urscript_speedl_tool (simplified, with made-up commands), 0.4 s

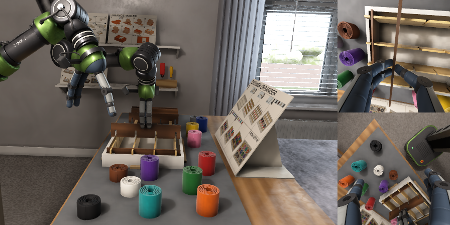R -193 172 737, 0 100 0, -82 0 57, 126, tips 0 -75 146, 12 74 147, -12 74 147. L -68 287 981, 1 99 -11, -1 11 99, 0, tips 0 8 144, 12 -8 146, -12 -8 146. Base. Camera 415, 1 24 97, 100 -4 0

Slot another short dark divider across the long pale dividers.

right: speedl(in_tool([0.000, 0.000, 0.000, 0.00, 0.00, 0.00]), a=5)
right: rq_move(0)
right: set_thumb([0.000, 0.000, 0.000])
right: set_index([0.000, 0.000, 0.000])
right: set_middle([0.000, 0.000, 0.000])
left: speedl(in_tool([0.000, -0.005, 0.011, -0.02, 0.03, 0.02]), a=5)
left: rq_move(255)
left: set_thumb([0.000, 0.000, 0.000])
left: set_index([0.000, 0.000, 0.000])
left: set_middle([0.000, 0.000, 0.000])
set_base([0.000, 0.000, 0.000])
